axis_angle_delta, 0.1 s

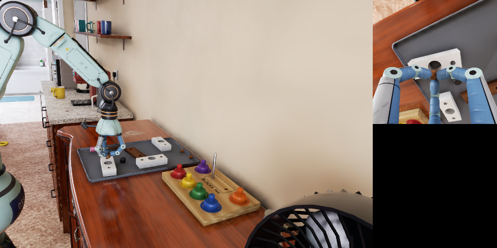R 406 2 1020, -5 -5 -100, 66 75 -7, 12, tips 0 -16 132, 10 6 131, -12 7 131. Base. Camera 381 -1034 1480, 29 91 -30, 96 -29 6

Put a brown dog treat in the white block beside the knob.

position: -0.1 -0.1 -0.2; rotation: -0.01 0.65 0.76 0.5; gripper: 0.0; thumb: 0.0 0.5 -0.3; index: -0.5 -0.3 -0.4; middle: 0.6 -0.4 -0.4
base: 0.0 0.0 0.0
